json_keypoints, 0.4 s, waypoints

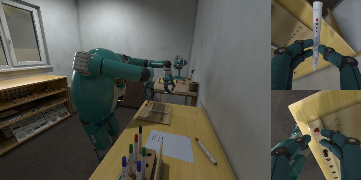R 290 227 63, 0 1 -100, 95 -31 0, 19, tips 0 -19 146, 12 17 147, -12 17 147. L 469 285 122, 21 -26 -94, 76 65 -1, 7, tips 0 12 145, 12 -12 146, -12 -12 146. Base. Camera 501 -767 428, -30 91 -28, 95 32 1
{"right": {"points": [289.7, 225.9, 182.7, 271.9, 232.8, 62.6, 308.5, 220.8, 62.7], "thumb": [0.0, -18.6, 145.8], "index": [11.5, 17.4, 147.0], "middle": [-11.5, 16.7, 147.1]}, "left": {"points": [444.2, 315.5, 235.2, 479.8, 293.7, 121.8, 458.9, 276.1, 122.0], "thumb": [0.0, 12.4, 144.5], "index": [11.5, -12.2, 145.8], "middle": [-11.5, -11.9, 145.9]}, "base": [0.0, 0.0, 0.000]}

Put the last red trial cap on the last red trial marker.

{"right": {"points": [288.8, 225.8, 153.3, 271.2, 232.8, 33.2, 307.7, 220.7, 33.3], "thumb": [0.0, -19.4, 145.7], "index": [11.5, 17.2, 147.0], "middle": [-11.5, 16.6, 147.2]}, "left": {"points": [444.2, 315.5, 235.5, 477.0, 291.3, 122.2, 461.7, 278.4, 122.3], "thumb": [0.0, -10.7, 132.5], "index": [11.5, 6.1, 137.5], "middle": [-11.5, 8.0, 136.9]}}
